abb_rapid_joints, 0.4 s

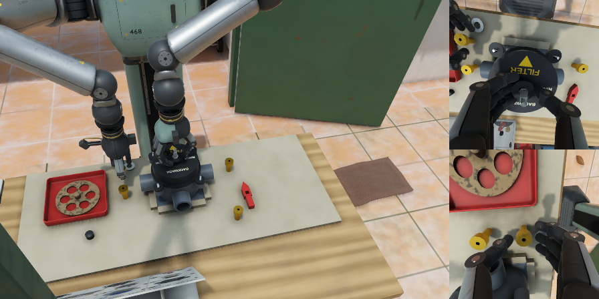R joints 111 32 -127 123 -60 2 -4, 421 -161 60, -1 0 -100, -100 0 1, 37, tips 0 -28 145, 23 27 146, 0 27 147, -23 27 147. L joints 117 6 -117 99 -64 24 93, 489 -3 156, -2 2 -100, -3 100 2, 34, tips 0 25 145, 23 -17 145, 0 -27 147, -23 -19 146. Torso joints 728. Base. Camera 1189 -75 930, -65 20 -73, 25 97 4
T_ROB_R: MoveAbsJ [110.6,31.9,-126.9,123.1,-59.6,1.7,-4.2], vmax, fine, tool0;
T_ROB_R: g_MoveTo 37.4;
T_ROB_R: Set_thumb [0.0,-28.3,145.2];
T_ROB_R: Set_index [23.0,26.8,146.5];
T_ROB_R: Set_middle [0.0,26.8,146.7];
T_ROB_R: Set_ring [-23.0,27.0,147.0];
T_ROB_L: MoveAbsJ [117.0,6.0,-116.9,98.6,-63.6,24.2,93.1], vmax, fine, tool0;
T_ROB_L: g_MoveTo 33.9;
T_ROB_L: Set_thumb [0.0,24.9,145.4];
T_ROB_L: Set_index [23.0,-17.4,145.4];
T_ROB_L: Set_middle [0.0,-26.7,147.1];
T_ROB_L: Set_ring [-23.0,-18.7,145.6];
Set_torso [728.1];
Set_base [0.0,0.0,0.0];

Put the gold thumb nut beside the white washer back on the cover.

T_ROB_R: g_MoveTo 9.1;
T_ROB_R: Set_thumb [0.0,-19.3,145.2];
T_ROB_R: Set_index [23.0,29.8,146.5];
T_ROB_R: Set_middle [0.0,17.8,146.7];
T_ROB_R: Set_ring [-23.0,29.0,147.0];
T_ROB_L: MoveAbsJ [116.9,5.9,-117.0,98.5,-63.6,24.2,93.1], vmax, fine, tool0;
T_ROB_L: g_MoveTo 18.7;
T_ROB_L: Set_thumb [0.0,15.4,142.9];
T_ROB_L: Set_index [23.0,-16.7,145.4];
T_ROB_L: Set_middle [0.0,-13.3,143.6];
T_ROB_L: Set_ring [-23.0,-17.9,145.6];
Set_base [0.1,0.0,0.0];
